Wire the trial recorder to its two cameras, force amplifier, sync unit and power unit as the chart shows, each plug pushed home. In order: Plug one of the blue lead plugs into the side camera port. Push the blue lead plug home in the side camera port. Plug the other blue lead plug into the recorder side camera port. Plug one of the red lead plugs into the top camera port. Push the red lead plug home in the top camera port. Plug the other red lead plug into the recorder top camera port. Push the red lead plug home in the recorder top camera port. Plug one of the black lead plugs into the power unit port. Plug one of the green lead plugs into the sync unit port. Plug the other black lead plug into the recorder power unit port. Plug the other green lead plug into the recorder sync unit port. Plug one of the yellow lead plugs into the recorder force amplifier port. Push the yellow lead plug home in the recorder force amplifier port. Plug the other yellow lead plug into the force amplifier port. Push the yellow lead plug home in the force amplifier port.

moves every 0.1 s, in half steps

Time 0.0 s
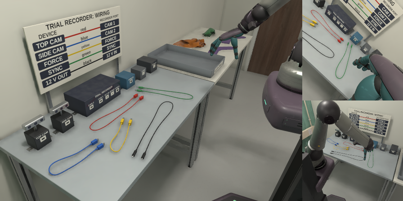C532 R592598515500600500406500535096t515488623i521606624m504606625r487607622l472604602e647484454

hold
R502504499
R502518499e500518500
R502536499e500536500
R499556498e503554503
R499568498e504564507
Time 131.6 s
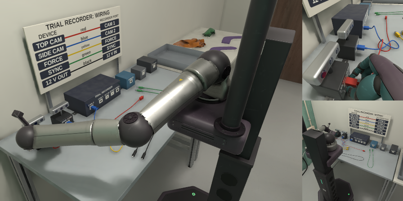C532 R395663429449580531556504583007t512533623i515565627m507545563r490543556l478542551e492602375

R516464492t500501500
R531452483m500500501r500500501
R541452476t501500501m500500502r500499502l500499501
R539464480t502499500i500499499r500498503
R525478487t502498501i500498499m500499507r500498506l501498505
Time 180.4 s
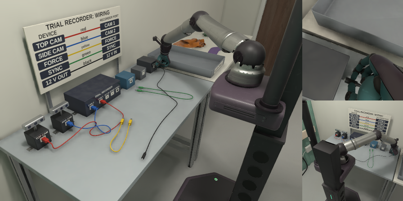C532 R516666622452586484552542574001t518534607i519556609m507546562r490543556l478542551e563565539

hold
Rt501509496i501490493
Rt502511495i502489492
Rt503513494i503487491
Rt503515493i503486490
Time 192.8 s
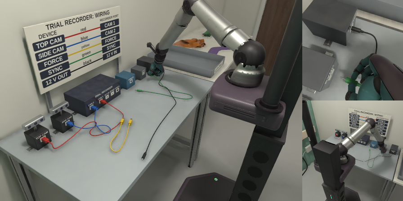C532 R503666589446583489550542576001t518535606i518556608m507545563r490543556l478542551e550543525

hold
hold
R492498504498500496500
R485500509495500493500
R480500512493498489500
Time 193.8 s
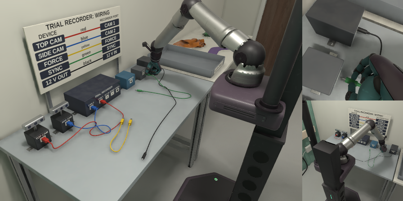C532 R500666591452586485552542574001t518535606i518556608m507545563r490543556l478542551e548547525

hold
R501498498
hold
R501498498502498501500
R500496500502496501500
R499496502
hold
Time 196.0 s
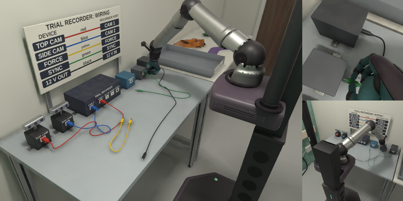C532 R498666592452586484551542575001t516535607i519556608m507545563r490543556l478542551e548549526

R489498507
R485496509
R484496508
R483496509
R481496511
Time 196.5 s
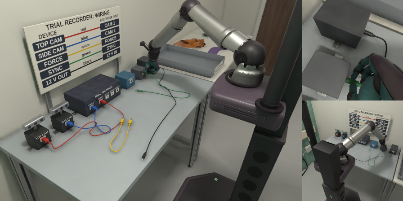C532 R496666593452586484551542575000t514535606i519557608m507545563r490543556l478542551e548550526

R481494511t506517491i504483487
R481494511
hold
hold
R491494505
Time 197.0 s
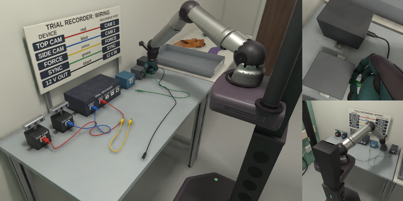C532 R495666594452586484551542575000t514536606i518556608m507545563r490543556l478542551e547552526

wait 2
R495494503
R497496500
R500496500
R501498498t508517491i504483487
hold
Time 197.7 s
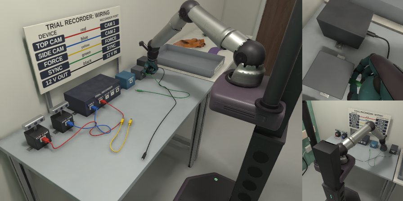C532 R495666594452586484551542575000t515536606i518556608m507545563r490543556l478542551e547552526

R504498498t506513494i503487491
Rt502504498i501495497
Rt499499500i500501500
Rt499496501i500503500
Rt499495502i499506500
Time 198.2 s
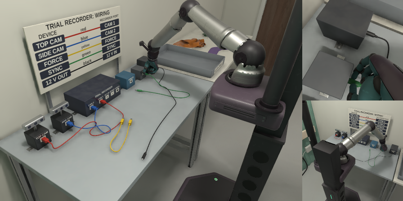C532 R495666594452586484551542575004t514533606i518558608m507545563r490543556l478542551e547551526

Rt500490500i498512499m500499505r500498504l500498504
Rt502493499i499509499m500498507r500499504l500499503
R501498498t503497499i500505500m500499508r500498507l501498506
R501496498m500500506l500500503
R506482502i500499500m500500505r500500504l500500503
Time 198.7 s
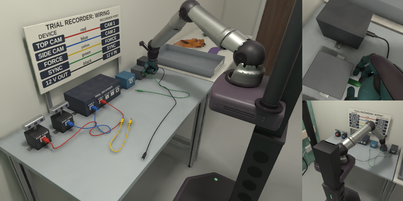C532 R495666594452586484551542575014t517526606i518568608m507544572r490540563l478540556e547551526

R515466504r500500502l500500502
R532454497r500500502
R544452489
R541466486r500500502l501500501
hold
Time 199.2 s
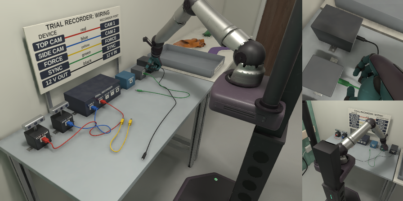C532 R501659593452586485551542575013t517527606i517567608m507543574r490540566l478540558e551543525

R511492496
Rl500499501
hold
hold
R506484477503492500500t500502500i500499500
R509472453504480501500t501505499i501496499m500500498r500500498l501500498
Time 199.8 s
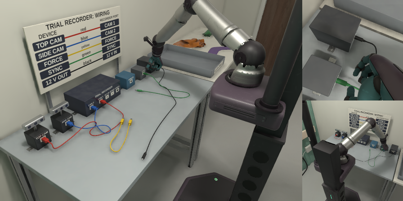C532 R502658592452586484550542575013t517527606i517567608m507543574r490540566l478539560e552542525

R508464418508466499500t500502499i500498499m499500500r500500499l501500500
R508466389510456500500t501504498i501496498m500500498r500500498l500500498
R504472368513450500500t500499500i500499500m500500501r500500501l500500501
R504480358513448500500t500502500i500497500m500500499r500500499l500500499
R502486354513448500500t499498502i499502502m500500502r500500501l500500501
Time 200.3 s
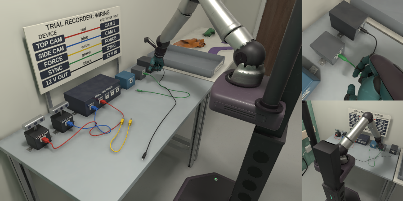C532 R503652572457588478528536589008t518530605i518563607m506543573r490540565l479539559e553527516

R502490352512450501500t500499501
R501492353512450504500
R499494352512452504500t500499500
R499496352511452506500e461472416
R499500352509452505500
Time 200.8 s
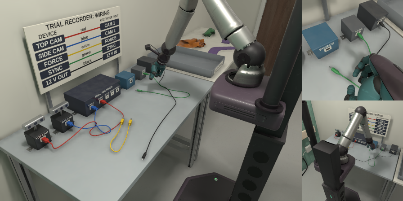C532 R503651544464589472496528596010t517529606i517565608m506543574r490540566l478539559e548519501

R499502352509454505500
R499502352509454505500
R501504353509454507500
R501504353509454507500
R501506353508454509500
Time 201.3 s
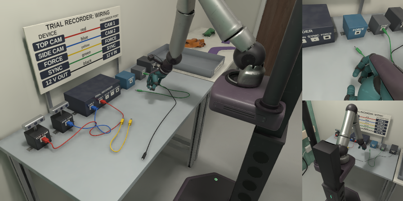C532 R503652515470590468465521591010t517529606i517565608m506543574r490540566l478539559e539517483

R499508355508456509500e464510413
R498510354507456508500e465514412
R499510355505456509500
R499510355505456509500
R499512355505456509500
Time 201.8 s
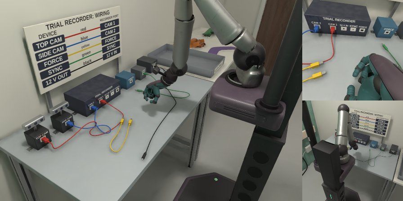C532 R502654486475590464439514578010t517529606i517565608m506543574r490540566l478539559e533519466

R499516355504456511500
R498516354504456511500e478532412
R499520355504456511500e479534410
R498520356503456512500e483536408
R498524356503456512500
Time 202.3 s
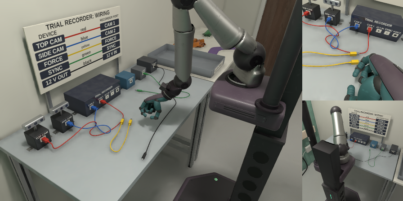C532 R501657457480590461418507557010t517529606i517565608m506543574r490540566l478539559e528525449

R497528361501456511500
R498532369500460510500
R500536383501466508500
R500538406499476507500
R500540432e491548447
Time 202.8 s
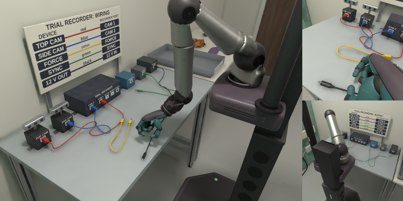C532 R501664433485589458406500534010t517529606i517565608m506543574r490540566l478539559e526533435

R502530458
hold
hold
hold
hold
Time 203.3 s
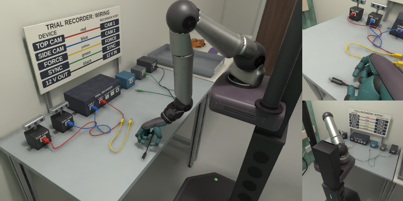C532 R501668427485589457405500532010t517529606i517565608m506543574r490540566l478539559e525538430

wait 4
R502498504
hold
hold
hold
R503500500
hold
R501502493
R495504481
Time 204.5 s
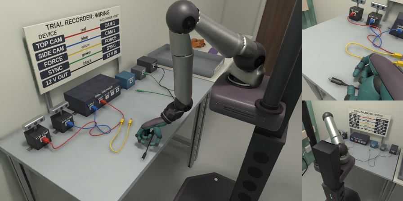C532 R501668427485589457405500532010t517529606i517565608m506543574r490540566l478539559e525538430

R491508470
R488512463
R491518463
R490524467500502500500
R494530472
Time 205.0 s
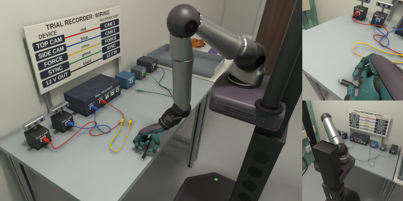C532 R498671421485589457405500532010t517529606i517565608m506543574r490540566l478539559e526540426

R496532482
R499526489
hold
hold
hold
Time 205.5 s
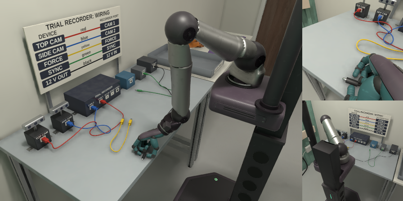C532 R498675418485589457405500532010t517529606i517565608m506543574r490540566l478539559e524544424

Rt500505500i501495500
hold
Ri501495500
Ri500495500
Rt500501500i500495500
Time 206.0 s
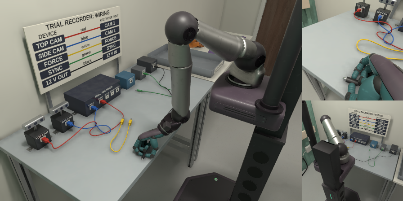C532 R498675418485589457405500532002t517534606i518559608m506543574r490540566l478539559e524545424

Rt500497500i500495500
Rt500499499i500498498
Rt501504498i501496497m500500498r500500498l501500499
Rt501508496i501495496m500500497r500500497l501501497
Rt501508496i501494497m500500497
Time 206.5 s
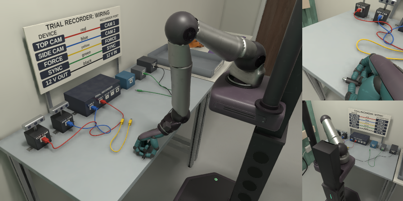C532 R498675418485589457405500532001t518534606i519556607m507543573r490540564l479539558e524545424

Rt501508497i502493497m500500497r500500497
Rm500500497r500500497l500500498
Rt500505498i501494497m500500497l500500498
Rt500503498i500496498m500500497r500500497l500501498
Rm500500497r500501497l501501498
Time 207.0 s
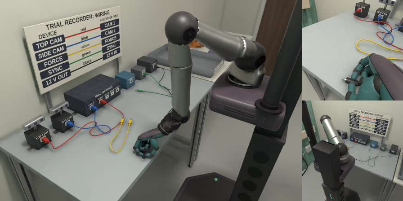C532 R498675418485589457405500532000t518534606i519556608m507544568r490540560l479540554e524544424

Rm500500497l500501498
Ri500496498
R502496501t500505498i500494497m500501498r500501499
R502490501t501508496i501492495r500501499l500500499
R502484501m500501498r500501498
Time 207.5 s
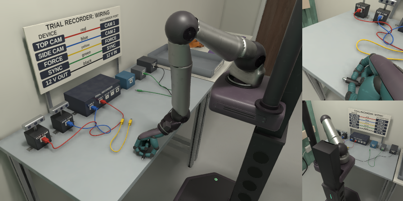C532 R498675419485589457405500532001t518535606i519556608m507544564r490542558l478541552e525544424

R502478501t501509496i502491495l500501499
R509474512i502492496r500501499
R520472533e505476514
R535468563500508497500
R547462593499518494500
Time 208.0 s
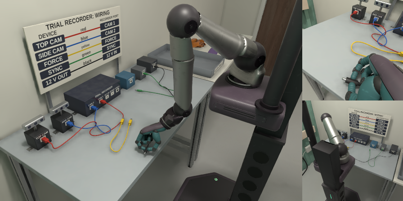C532 R500670422485589457406500533001t518535606i520556608m507545563r490543556l478542551e526540426

R549458612498532493500
R546460620497540490500e500460558
R537464615496546489500e504460556
R527468608496548489500i501490495
R520472602496550489500t501508496i501491495
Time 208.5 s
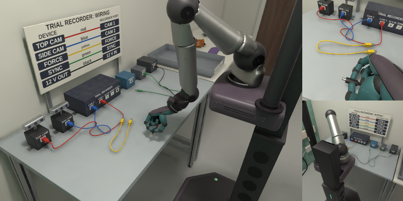C532 R507663446479589460419507558001t518535606i521556609m507545563r490543556l478542551e526532438

R512474595495550491500i500491495
R505478591493550489500
R499480586492548491500
R494484582492548491500
R491484577492550491500
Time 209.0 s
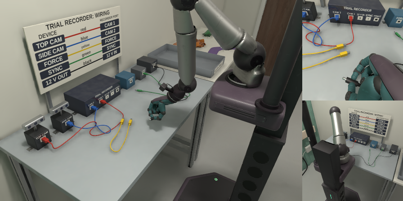C532 R507659463473589464443515581001t518535606i518556608m507545563r490543556l478542551e528525449

R488488574492550491500
R482488572491550493500
R479490570491550493500
R475492567489550494500
R471494566491550495500
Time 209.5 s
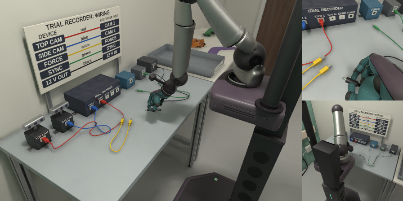C532 R503657477465588468474523594001t518535606i518556608m507545563r490543556l478542551e532520454

R468496567491548495500
R465496564490548497500
R461498563490550497500
R456500560488550499500
R452502559488550499500
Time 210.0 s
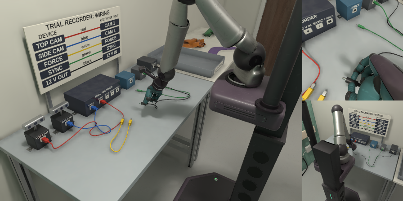C532 R495657490458587475506530595001t518535606i518556608m507545563r490543556l478542551e531520454

R444504558488550499500
R439508559487550500500t501509495
R430510557489548501500t501511494i502489493
R420512557489548501500t501513493i503488492e458582444
R408516555490548503500t501514492i503486491e454596449
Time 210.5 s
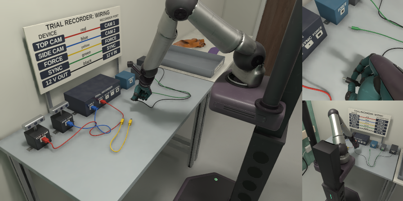C532 R481659501451585483537538585001t518535606i518556608m507545563r490543556l478542551e525531444

R396522555490546503500t502516491i504484490e451610462
R389526551493536502500t502518490i504483488e452614477
R391530542496524502500e457608497
R403528530e465590508
R422524522e473572515
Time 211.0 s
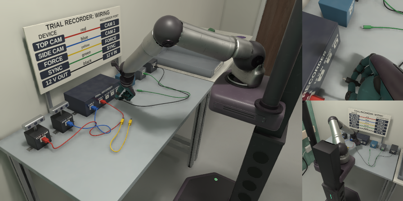C532 R460664510447584490552542574000t518535606i518556609m507545563r490543556l478542551e516551440

R443516514e482552514
R468508508e488534509
Rt501514493i503486491m500501499r499501499l500500499e495516503
R496500502499500502500t500509495i502490494
R502500501t501508496i502491495
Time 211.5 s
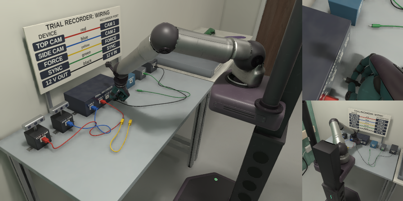C532 R454666511447584490552542574001t518535606i518556609m507546562r490543556l478542551e514557441

hold
hold
R496498505498496499500
R490498513497492498500
R485500516497490498500
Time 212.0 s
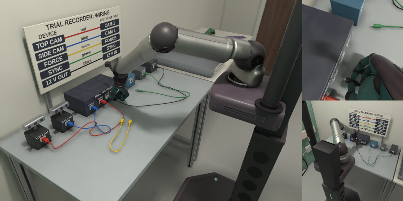C532 R453666512448584488551542575001t518535606i519556609m507546562r489544556l478542550e514557443

R485500516497490498500
R489500511
R493498505498496499500
hold
hold
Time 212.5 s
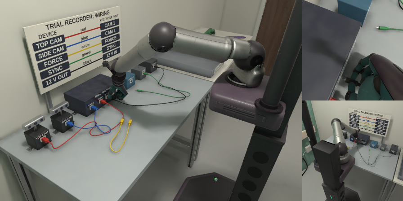C532 R451667514449585485549543576001t518535606i519556609m507546562r489544556l478542550e513558446

hold
R502498501500502497500
R500498503500504497500
R500498503500504497500
R498498503
hold
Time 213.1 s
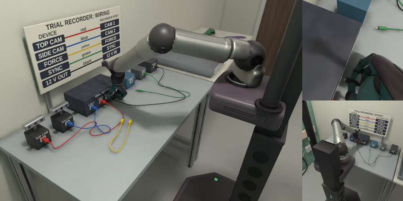C532 R451667514451586486551542575001t518535606i519556609m507546562r489544556l478542550e513559446

R496498505
R495498506
R492498507
Rt501509496i502490494
R496498505t501511494i501489492
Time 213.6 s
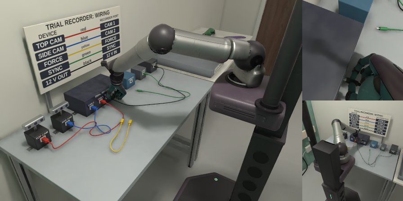C532 R450667515451586486551542575001t517535606i522556609m507546562r489544556l478542550e512560447

Rt502513493i501487491
R496496502500500500500t502514492i497485489
Rt504516491i495484488
Rt506517490i500483487
hold
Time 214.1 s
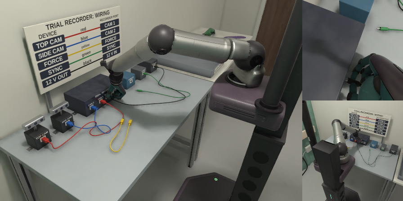C532 R449667515451586486551542575001t515535606i520556608m507546562r489544556l478542550e512560447

Rt506516491i502484489
Rt506517490i503483488
R500498503
R496498505
R494498508t506517490
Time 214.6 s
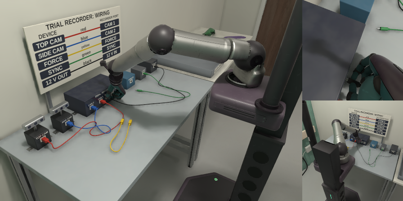C532 R449667515451586486551542575001t516535606i519556608m507546562r489544556l478542550e512561447

R491498511
R487496513
R486496515
R483496515
R483496515
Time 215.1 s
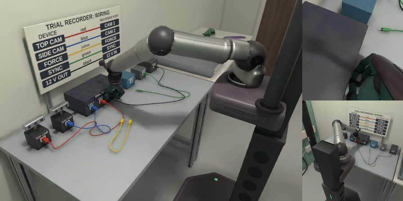C532 R447667516451586486551542575001t516535606i519556608m507546562r489544556l478542550e512562448

R485496513
hold
R489496511
Rt504517491
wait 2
R490496510
R491496508
R495498506
